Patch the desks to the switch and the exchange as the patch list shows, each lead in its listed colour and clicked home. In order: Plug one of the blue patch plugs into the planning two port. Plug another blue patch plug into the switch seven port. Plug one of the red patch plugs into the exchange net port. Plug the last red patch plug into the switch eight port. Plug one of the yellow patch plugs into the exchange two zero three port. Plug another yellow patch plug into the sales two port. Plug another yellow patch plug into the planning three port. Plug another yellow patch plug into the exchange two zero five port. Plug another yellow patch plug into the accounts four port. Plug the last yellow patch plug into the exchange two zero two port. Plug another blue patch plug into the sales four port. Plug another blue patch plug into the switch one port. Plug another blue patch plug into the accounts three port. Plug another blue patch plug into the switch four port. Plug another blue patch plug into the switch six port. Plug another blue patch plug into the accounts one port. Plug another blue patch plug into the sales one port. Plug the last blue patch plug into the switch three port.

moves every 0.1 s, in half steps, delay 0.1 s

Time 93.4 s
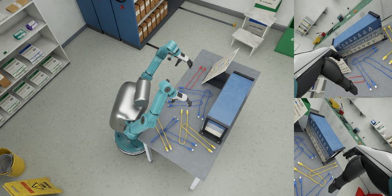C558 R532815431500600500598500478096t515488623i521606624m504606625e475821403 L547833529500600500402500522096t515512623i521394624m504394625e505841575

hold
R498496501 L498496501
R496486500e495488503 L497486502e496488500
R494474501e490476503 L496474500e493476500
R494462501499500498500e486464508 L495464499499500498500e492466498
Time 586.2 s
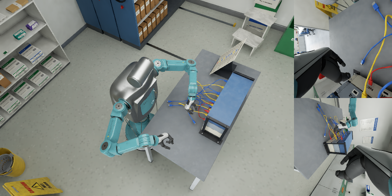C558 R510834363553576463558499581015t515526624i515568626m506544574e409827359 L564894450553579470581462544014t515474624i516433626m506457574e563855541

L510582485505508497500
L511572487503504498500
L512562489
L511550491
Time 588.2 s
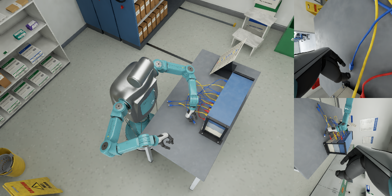C558 R510834363554576463558499581015t515526624i515568626m506544574e409827359 L568920446553580470583459538014t515474624i516433626m506457574e559865537

L500528500
L500522500
L500512500
hold
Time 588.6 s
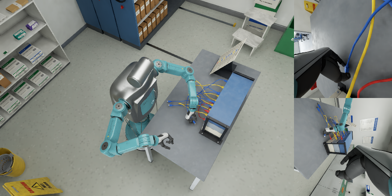C558 R509834363554576463558499581015t515526624i515568626m506544574e409827359 L567926446553580470583459538014t515474624i516434626m506457574e558867537

L501504502i499499500
Li499498500
Lt500497500i499503500
L503504501t500495500i500505500
L503506501t500495500
L500506500t500495500i501506500
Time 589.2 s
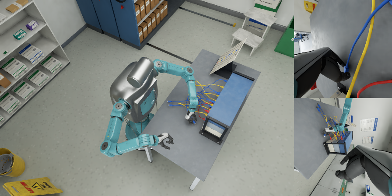C558 R509834363554576463558499581015t515526624i515568626m506544574e409827359 L567926446553580470583459538009t515471624i515438626m506457574e558867537

L501506502t500495500i500505500
L501506502t500495500i500505500
Lt501494498i501505498
Lt502484494i503514494m500500498
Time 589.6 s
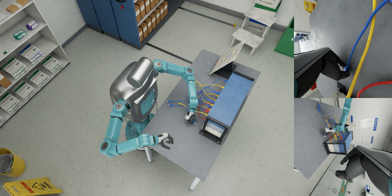C558 R509834363554576463558499581015t515526624i515568626m506544574e409827359 L567927446553579470583459538004t515468625i516442626m506457574e558868537

Lt503474489i505523488m500500497
Lt503472488i505525488
Li505525488m500500497
Lm500500497
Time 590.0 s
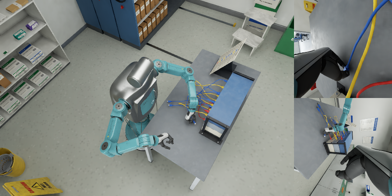C558 R509834363554576463558499581015t515526624i515568626m506544574e409827359 L567927446553579470583459538002t515467624i516443625m506456571e558868537

Lm500500497
L501498502m500500497
L501478502
L498452501t503476491i504523490m500500497
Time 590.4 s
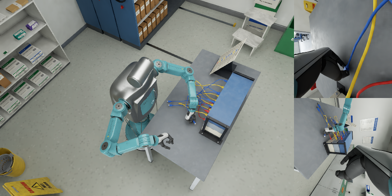C558 R510834363554576463558499581015t515526624i515568626m506544574e409827359 L567927446553580470583459538002t515466624i516443625m506456568e558867537

L497430502t502484495i503516494m500500497
L498420504t502489497i502511496m500500497
L496410505t502487496i501513495m500500497
L497400506m500499498e517452502
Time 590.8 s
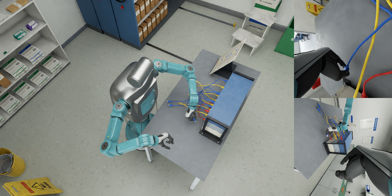C558 R510834363554576463558499582015t515526624i515568626m506544574e409827359 L567911447553579470583459538003t515467624i517442625m506456565e561861538

L497394506
L498392508t502483494i502516494
L498392513t503481493i503518492
L499390514499498503500t503478492i504521491
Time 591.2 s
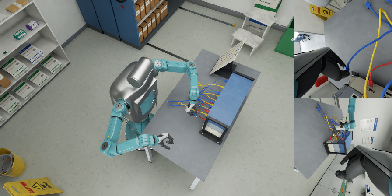C558 R510834363554576463558499582015t515526624i515568626m506544574e409827359 L566889449553579470583459538003t515467624i516442625m506455563e564850539

L498390517498496504500t503476490i504523489
L501392518497496502500t504473489i505526488
L502394524497494502500
L504394528495494503500
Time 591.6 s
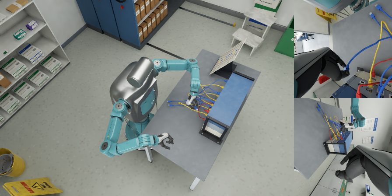C558 R510834363554576463558499581015t515526624i515568626m506544574e409827359 L566866453552580470583461541002t515466624i517443625m506455563e566840540

L508398537493492504500e501452525
L512404549491490505500
L519420565487486505500t504476490i504523489
L526440582483482507500t504475489i505524488
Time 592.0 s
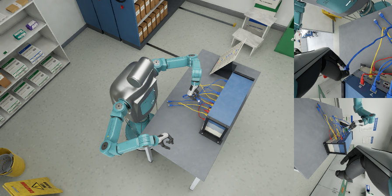C558 R509834363554576463558499582015t515526624i515568626m506544574e409827359 L568844462552579468581466548002t515466624i516443625m506455563e565832548

L533462594479480507500t504473489i505526488
L537480601479478507500t504474489i505526487
L540498602479478507500
L542512601478478506500
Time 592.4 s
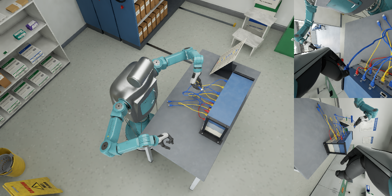C558 R510834363554576463558499582015t515526624i515568626m506544574e409827359 L575837482553577464574479564002t515466624i516443625m506455563e556833572

L544528597478480506500
L545542590480482505500
L550558571484482504500t503480493i504520492m500500499
L557574550488484503500t502484495i503515494e450480538
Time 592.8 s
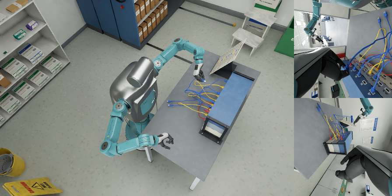C558 R509834363554576463558499582015t515526624i515568626m506544574e409827359 L584844501555573460564493577002t516466624i516443625m506455563e536826593

L560588528489488502500t502486495i501514494
L560592512491492501500t503489497i495512495
L556596498t504486496i499515494
L553594488t504483494i501518493
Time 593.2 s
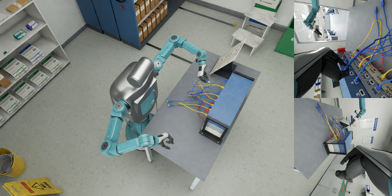C558 R510834363554576463558499581015t515526624i515568626m506544574e409827359 L597862506557571459558500582003t515467624i516442625m506455562e536829593

L554592481t504479492i504520492m500500501
L552588477t503477491i504522490
L544582477t503475489i505525488
L540572477t503474489i501527486
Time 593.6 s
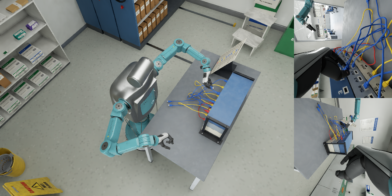C558 R510834363553576463558499581015t515526624i515568626m506544574e409827359 L608881502557571459558500581002t516466624i520442626m506455563e545837585

L534562478
L528552481i505526487
L523544484
L520536486t502480493i503520492m500500499
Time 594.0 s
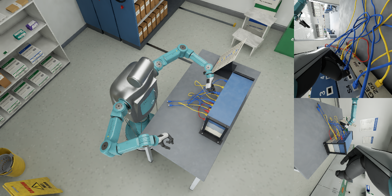C558 R510834363554576463558499581015t515526624i515568626m506544574e409827359 L615894498557571459558500581002t517466624i516443625m506455563e550845578

L511522491t502483494i503517493
Lt500487496i503513496
hold
hold
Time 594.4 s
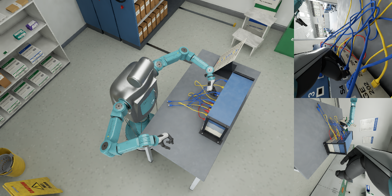C558 R510834363554576463558499582015t515526624i515568626m506544574e409827359 L617898496558571459558500582003t516466624i517442626m506455562e551847576

Li501514495
hold
hold
hold
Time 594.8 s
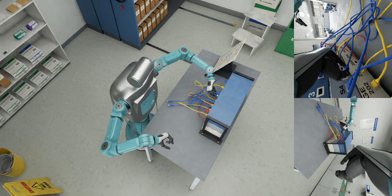C558 R510834363554576463558499581015t515526624i515568626m506544574e409827359 L617898496558571459558500582003t516467624i516442626m506455562e551847576

hold
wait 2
L503498498501500502500
L507498496504500507500
L508496493505500509500
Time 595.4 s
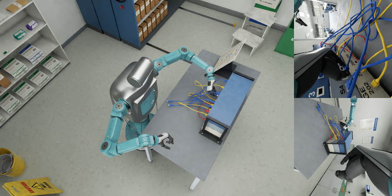C558 R509834363554576463558499581015t515526624i515568626m506544574e409827359 L618898496557572460558500582003t516467624i516442626m506455562e552847575

L508496493505498509500
L508498493504500507500
L508500493502500503500
L509500492
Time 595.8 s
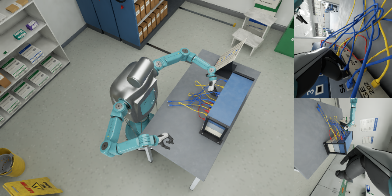C558 R509834363554576463558499581015t515526624i515568626m506544574e409827359 L619898495553576462558501582003t516467624i516442626m506455562e554848571

L510498494
L510498494
L510500494m500500501
L512500493t500483494i502517493
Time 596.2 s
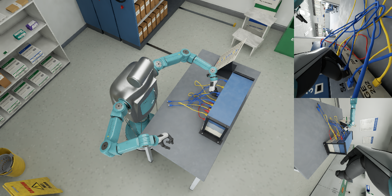C558 R509834363554576463558499582015t515526624i515568626m506544574e409827359 L620897494553576462558500582003t517466624i516442626m506455562e555848570

L514500492t500481494i503520492
L503502501t500478492i504523490
hold
L503502501i504524490
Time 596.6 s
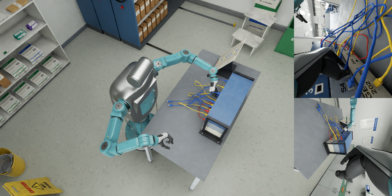C558 R509834363554576463558499582015t515526624i515568626m506544574e409827359 L620897494553576462558500582002t518465624i517441626m507455563e555848570

hold
hold
hold
Lt500476490i502527487
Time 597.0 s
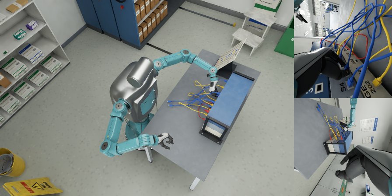C558 R509834363554576463558499581015t515526624i515568626m506544574e409827359 L621898494553576462558500582002t518465624i518441626m506455563e555848570

L500500500t501473488i503529485
L497500502
L493500504i504529486
L491500508t501477491i504525489
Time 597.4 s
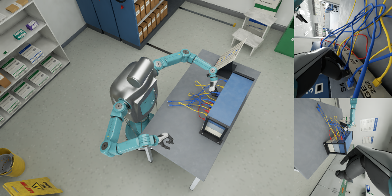C558 R510834363554576463558499581015t515526624i515568626m506544574e409827359 L620897494553576462558500582002t517465624i516442626m507455563e554848571

L490500506t500484495i503518494m500499499
Lt500487496i502515495
Lt500487496
hold
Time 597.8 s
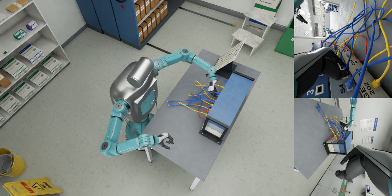C558 R510834363554576463558499581015t515526624i515568626m506544574e409827359 L619897495553576462557500582003t516466624i516442626m507454562e553847572

Lm500501501
L501500502
L501500502498504504500
L503500501496506505500
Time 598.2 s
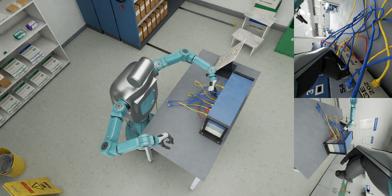C558 R509834363554576463558499581015t515526624i515568626m506544574e409827359 L619897495552576461558502581003t516466624i516442626m507455563e554848572

L506500499
L507500496
L509498495
L509500495
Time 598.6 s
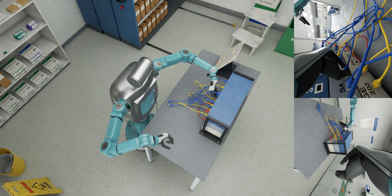C558 R509834363554576463558499581015t515526624i515568626m506544574e409827359 L620897495550577460560503580003t516466624i516442626m507455563e555849570

L509500495
L509500492t500485495i503516494
L511498491t500482494i503519493
L514500492t500480493i504522491
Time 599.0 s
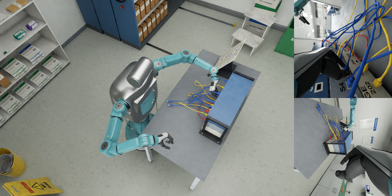C558 R509834364554576463558499582015t515526624i515568626m506544574e409827359 L621897494550577460560503580002t518465624i516441626m507455563e555849568

L501502502t500477491i505525489
hold
Lt499477491
hold
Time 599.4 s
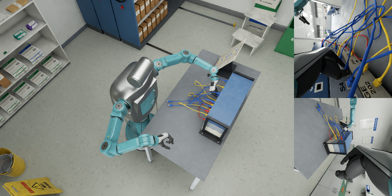C558 R510834363554576463558499581015t515526624i515568626m506544574e409827359 L621898494550577460560503580001t518465624i516441626m507455563e555849569

hold
hold
Lt500475489i506528487
Lt500472488i506530486
L498500501
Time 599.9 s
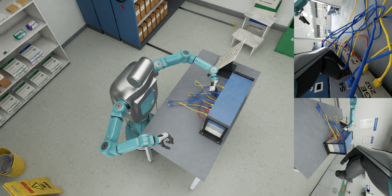C558 R509834363554576463558499581015t515526624i515568626m506544574e409827359 L621897494550577460560503580001t518465624i516441626m507455563e555849569

L495500503i506530485
L492500507t501473488i506529486
L491500508t500480493i504522491m500499499
L491500505t499487496i503516495
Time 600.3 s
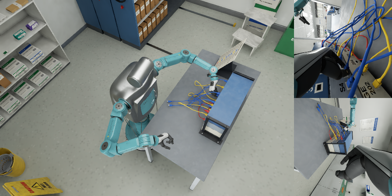C558 R510834363554576463558499581015t515526624i515568626m506544574e409827359 L620897495550576460560503580001t518465624i516442626m507455563e554849571

hold
Li502516494
Lt500485495i502517494m500500501
hold
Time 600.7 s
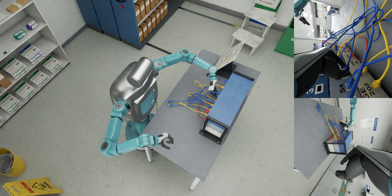C558 R510834363554576463558499581015t515526624i515568626m506544574e409827359 L619897495550576460560503580003t516466625i516442626m507454562e554848571

hold
L500500500501500502500
L500500500502500503500
L501500497
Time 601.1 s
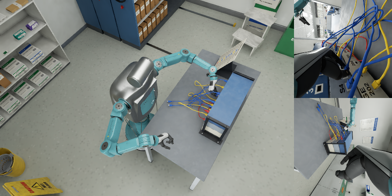C558 R510834363554576463558499581015t515526624i515568626m506544574e409827359 L619897495550577460560503580003t516466625i516442626m507454563e554848571

L504500495501500502500
L508500493
L510500494
L510500494
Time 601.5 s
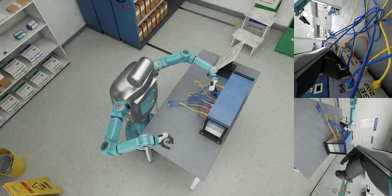C558 R510834363554576463558499581015t515526624i515568626m506544574e409827359 L620898494549578460560503580003t516466625i516442626m507454563e555849569

L510500494
L510498494t500483494i503518493
L514500492t500480493i504521491
L514500492t500477492i505524490
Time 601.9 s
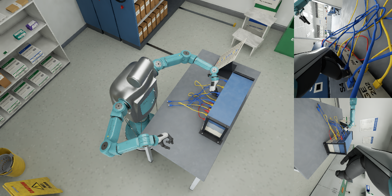C558 R509834363554576463558499582015t515526624i515568626m506544574e409827359 L621897493548578460560504580002t518465624i516441626m507454563e556850567

L501500502t500475490i505528487
L499502503
hold
hold
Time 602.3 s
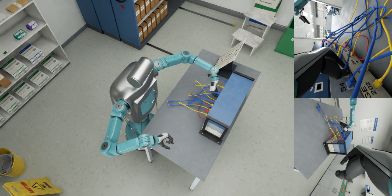C558 R510834363554576463558499581015t515526624i515568626m506544574e409827359 L621897493548578460560504580001t519464624i516441626m507454563e556849568

L502500499500500500500
hold
L499500503t499472488i506532485
L496500505
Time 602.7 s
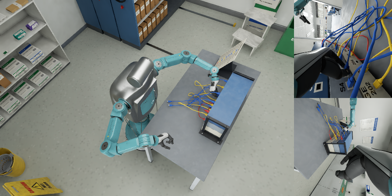C558 R509834363554576463558499581015t515526624i515568626m506544574e409827359 L621897494548578460560504580002t519464624i516441626m507454563e556849568

L492502507t499474489i505529487
L490500506t499482493i504522491m500500499
L491500505t498486495i502517494
hold
